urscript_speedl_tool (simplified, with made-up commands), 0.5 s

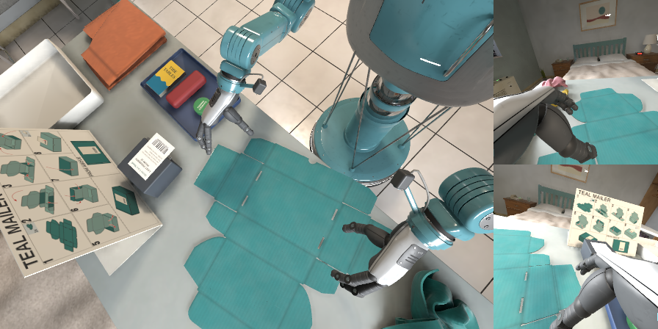R -136 578 250, 16 89 -42, -93 0 -36, 96, tips 15 -12 123, 21 106 124, 4 106 125. L 107 525 -17, -56 82 11, 31 8 95, 73, tips 16 -3 124, 21 -91 125, 4 -92 125. Base. Camera 1463, -15 94 30, 99 15 0

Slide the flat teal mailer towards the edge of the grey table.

right: speedl(in_tool([0.163, 0.128, 0.155, -0.11, 0.46, 0.39]), a=5)
right: rq_move(0)
right: set_thumb([0.000, 0.000, 0.000])
right: set_index([0.000, 0.000, 0.000])
right: set_middle([0.000, 0.000, 0.000])
left: speedl(in_tool([-0.170, -0.099, 0.080, 0.19, 0.52, -0.42]), a=5)
left: rq_move(108)
left: set_thumb([0.000, -0.015, 0.000])
left: set_index([0.000, 0.018, 0.000])
left: set_middle([0.000, 0.016, 0.000])
set_base([0.000, 0.000, 0.000])
